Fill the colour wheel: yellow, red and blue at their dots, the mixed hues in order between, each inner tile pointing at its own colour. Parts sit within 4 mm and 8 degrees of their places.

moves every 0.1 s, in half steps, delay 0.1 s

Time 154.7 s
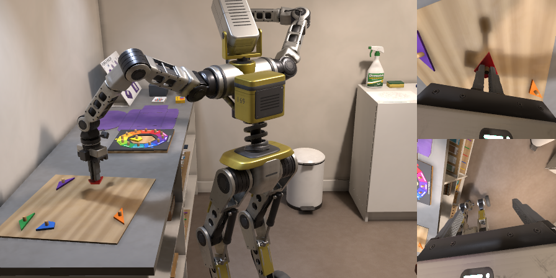C520 R528606817500600500583500556110e597555795 L388676646500600500580500440011e434568630

L523502619
L524500617e466528519
L524500617500502500500
L523500619
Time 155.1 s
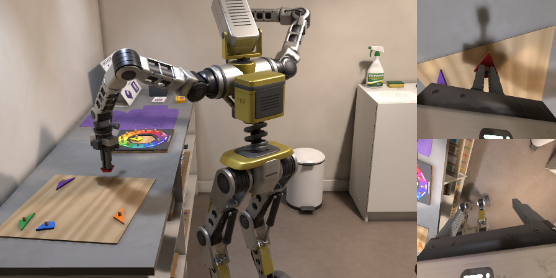C520 R528606817500600500583500556110e597555795 L394676675500600499580500440011e427571635

L523500619
L524500617
L524500615
L522500612502500500500e472666542
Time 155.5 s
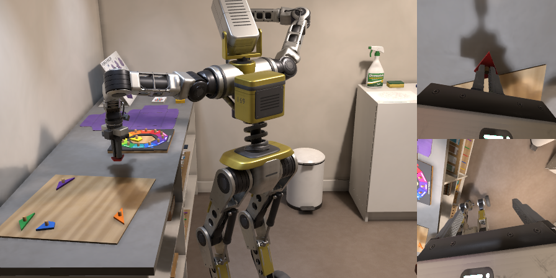C520 R528606817500600500583500556110e597555795 L400676701500600499579499439011e417589640

L520500614e479658572
L523500619e483626601
L525500621e489598618
L525500619
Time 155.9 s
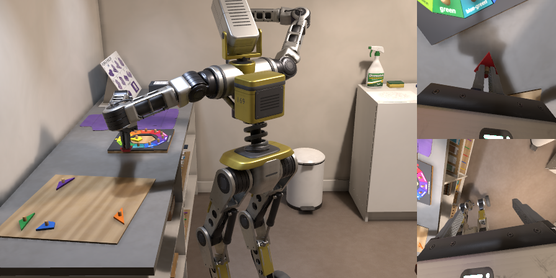C520 R528606817500600500583500556110e597556795 L404676727500600500580500440011e412622655

L526500617
L526500617
L525500619502502500500
L526500617
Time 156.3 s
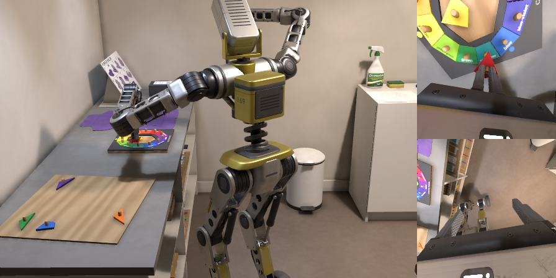C520 R528606817500600500583500556110e597556795 L410676753500600499580499439011e412635683

L522500608
L520502594
L515506574
L511510553
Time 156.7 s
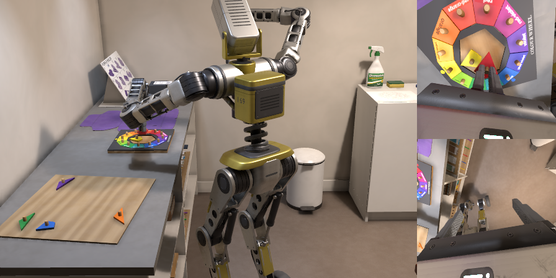C520 R528606817500600500583500556110e597556795 L415676777500600499579500439011e418635707

L505518531
L503526514
L500526504
L500524500
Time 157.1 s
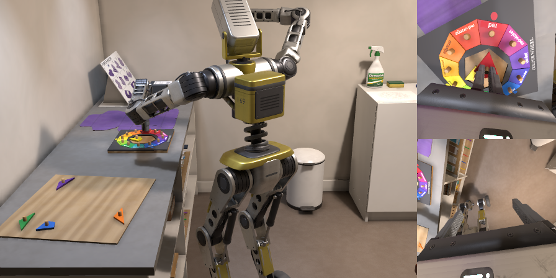C520 R528606817500600500583500556110e597556795 L416680785500600500579500439011e421634714

L500514498
hold
L500500500
hold
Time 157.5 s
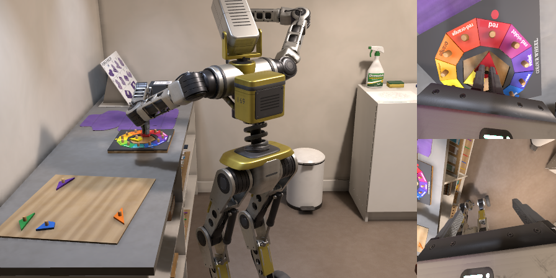C520 R528606817500600500583500556110e597556795 L416683785500600500579500439011e422635713

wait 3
L500502500
L500506500
L500512498
L500514500
L500510500
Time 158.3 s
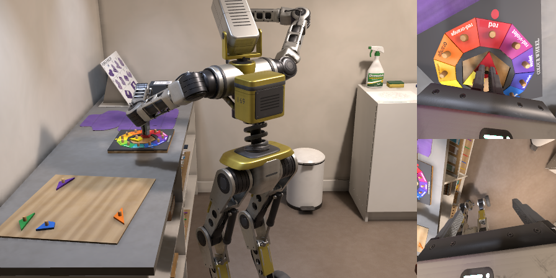C520 R528606817500600500583500556110e597556795 L416684785500600500579500439011e422636713

L500506500
hold
L500502500
hold
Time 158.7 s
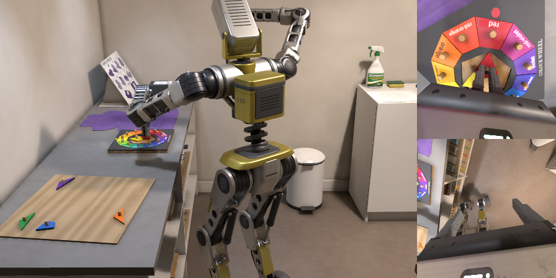C520 R528606817500600500583500556110e597556795 L416686785500600500579500439011e422636713

hold
L500500500500500500517
hold
hold
hold
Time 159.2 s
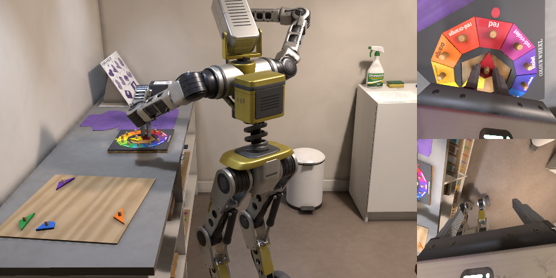C520 R528606817500600500583500556110e597556795 L416686785500600500579500439028e422636713

L500496500
L500482500
L500468498500498500500
L499464492500492500500e496496496
L494468481500482500500
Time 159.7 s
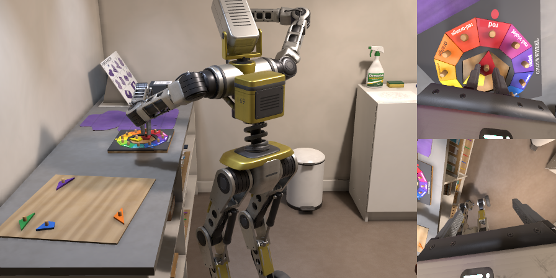C520 R528606817500600500583500556110e597556795 L416683785500600500579500439028e421635713

L488480459502470498500
L482490436502460498500
L474496411502452498500
L470498393502446498500
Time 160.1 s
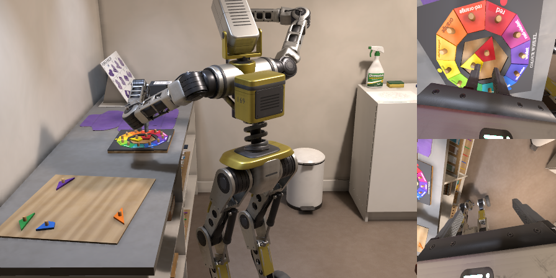C520 R528606817500600500583500556110e597555796 L414677776500600502591500458028e418637705

L466500382502444498500e471490375
L465500378504444498500
L465500376504444498500
L465502376502444500500
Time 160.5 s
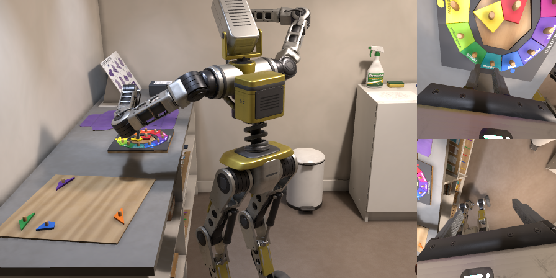C520 R528607817500600500583500556110e597556795 L406677751500600505600500499028e413635677

L463502376502444500500
L465500378502446500500
L470500393502452500500
L472500407502458500500
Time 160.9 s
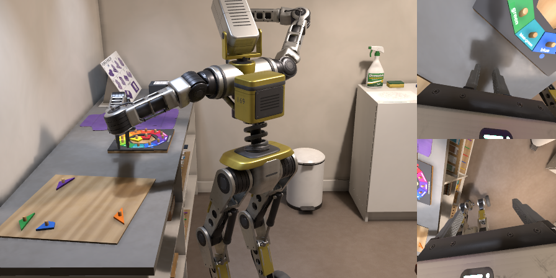C520 R528606817500600500583500556110e597556795 L398677723497600507591500541028e413619649

L474500411502460500500
L469500397502456502500
L463498382502448504500
L459496374502444504500
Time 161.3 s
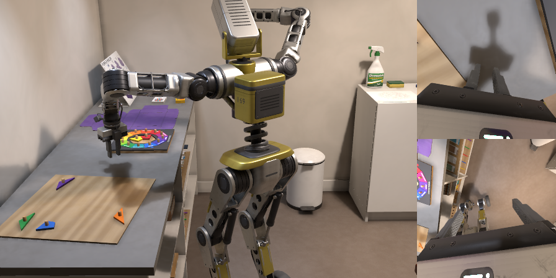C520 R528607817500600500583500556110e597556795 L393678702494600507573500568028e417582642

L459498374502444502500
L461500374502444504500
L463500374500446504500
L465500374500446504500
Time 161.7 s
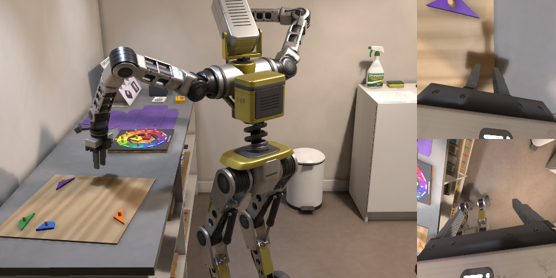C520 R528606817500600500583500556110e597556795 L384677674489599505537500593028e425568640

L463500374500446504500
L463500374500444502500
L465500374500444502500
L465502372498446504500
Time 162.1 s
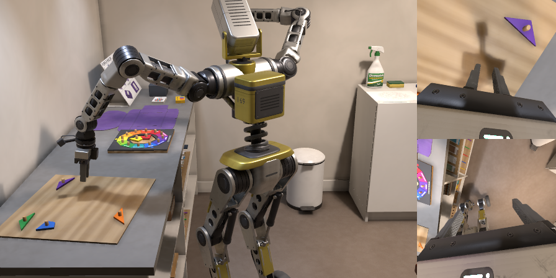C520 R528606817500600500583500556110e597556795 L376677646485599500495499600028e429568635

L465502372498446504500
L465502374498444504500
L467504377498446504500
L468508383496448502500
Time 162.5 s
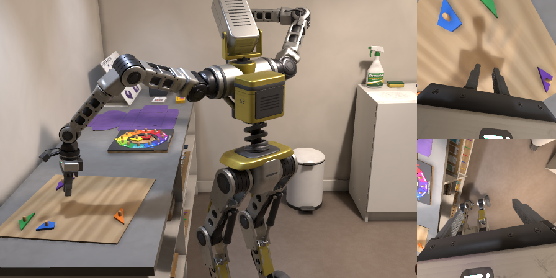C520 R528606817500600500583500556110e597556795 L368677617484598493454499589028e429575631

L472512393496450502500
L478516412496458502500
L484518434498470502500
L488518459498480502500
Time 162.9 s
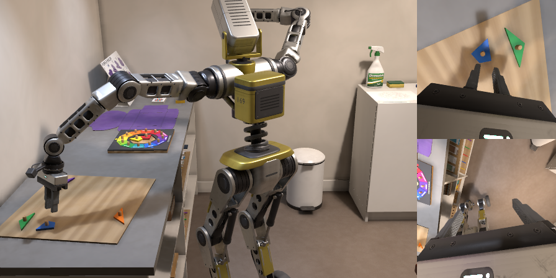C520 R528606817500600500583500556110e597556795 L362679596486598486427500568028e424589631

L492512477498488500500
L495506491498496500500
L498502498
hold
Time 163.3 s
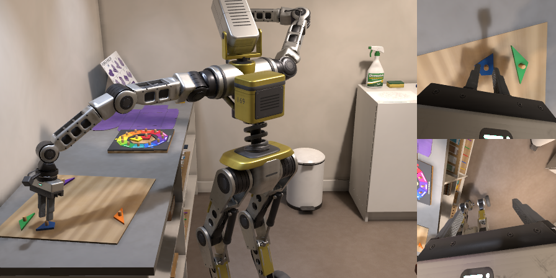C520 R528606817500600500583500556110e597556795 L360682588488598483418500558028e420597634

hold
hold
L500510500
L500520500
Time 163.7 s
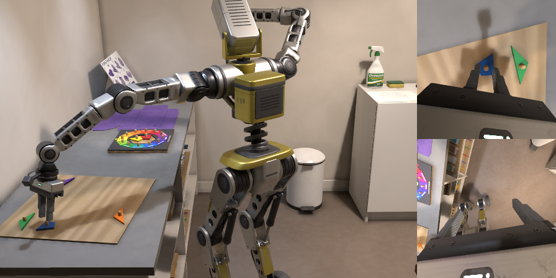C520 R528606817500600500583500556110e597556795 L360683588488598483419500558028e420597634

L500524500
L500520498
L500512500
L500506500500500500472
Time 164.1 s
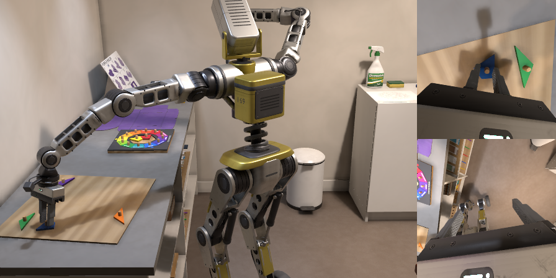C520 R528606817500600500583500556110e597556795 L360687587488598483419500558028e419601636

hold
hold
hold
L500498500
L500482500
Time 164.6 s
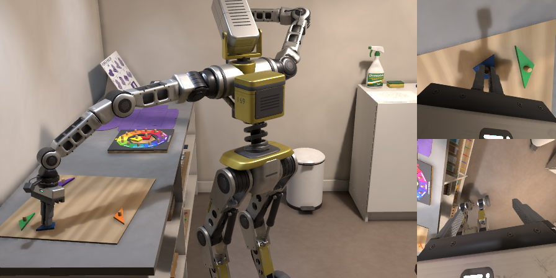C520 R528606817500600500583500556110e597556795 L360688587488598483419500558011e418602636

L500464500
L502454504500504500500
L503456510500512500500
L506468527500526500500
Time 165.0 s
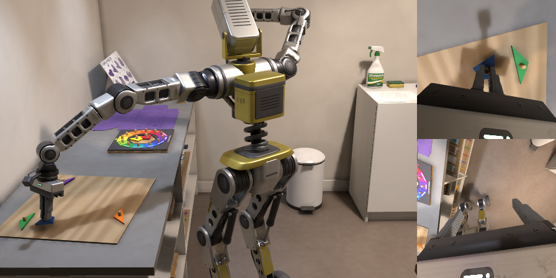C520 R528606817500600500583500556110e597556795 L360682588488598483419500558011e421596633

L510482543500540500500
L514490562500552500500
L519496576502560500500
L522498584502562500500
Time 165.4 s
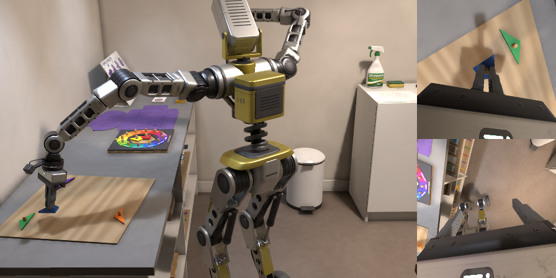C520 R528606817500600500583500556110e597556795 L362676597483598487440501580011e426583630

L524500587502562500500
L524500587500562500500
L524500589500562500500
L524500587502562498500e519488490
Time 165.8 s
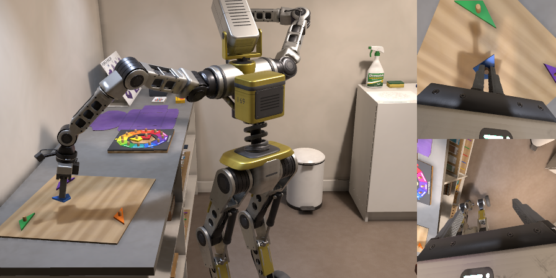C520 R528606817500600500583500556110e597556795 L367676614479598495478500598011e432574628

L524502587502562498500e517496488
L524502587500564500500
L526500589500564500500
L526500587502562500500
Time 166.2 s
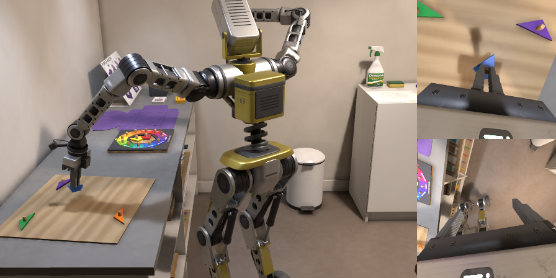C520 R528606817500600500583500556110e597555795 L373676635480598506532500595011e435572626

L526500585502562500500
L526500587500562500500
L526500587500562498500
L526500585500562498500
